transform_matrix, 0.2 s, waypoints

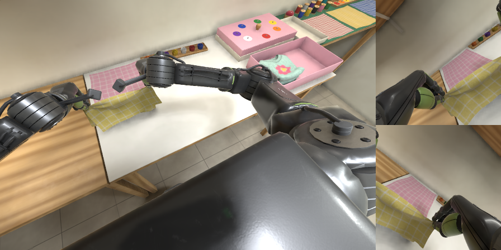R 519 -88 157, 26 1 -97, 97 0 26, 0, tips 15 39 124, 22 49 125, 5 47 125, -12 47 122, -28 49 109. L 520 138 157, 25 0 -97, -97 3 -25, 0, tips 15 -40 125, 23 -50 125, 4 -48 126, -13 -47 122, -28 -49 109. Base. Head -27 60. Camera 82 -30 570, 44 -23 -87, -46 -89 0
right matrix: -0.005 0.967 0.255 0.519 1.000 0.003 0.008 -0.088 0.007 0.255 -0.967 0.157; gripper: 0.000; thumb: 0.015 0.039 0.124; index: 0.022 0.049 0.125; middle: 0.005 0.047 0.125; ring: -0.012 0.047 0.122; little: -0.028 0.049 0.109
left matrix: -0.029 -0.968 0.248 0.520 -1.000 0.031 0.005 0.138 -0.012 -0.247 -0.969 0.157; gripper: 0.000; thumb: 0.015 -0.040 0.125; index: 0.023 -0.050 0.125; middle: 0.004 -0.048 0.126; ring: -0.013 -0.047 0.122; little: -0.028 -0.049 0.109
base: 0.000 0.000 0.000
head: -0.479 1.052

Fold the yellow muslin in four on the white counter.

right matrix: -0.005 0.958 0.285 0.540 1.000 0.002 0.011 -0.089 0.010 0.285 -0.958 0.161; thumb: 0.017 0.055 0.118; index: 0.020 0.040 0.122; middle: 0.005 0.042 0.123; ring: -0.012 0.048 0.122; little: -0.028 0.050 0.109
left matrix: -0.028 -0.962 0.272 0.541 -1.000 0.029 0.000 0.138 -0.008 -0.272 -0.962 0.162; thumb: 0.017 -0.061 0.117; index: 0.020 -0.038 0.122; middle: 0.004 -0.042 0.123
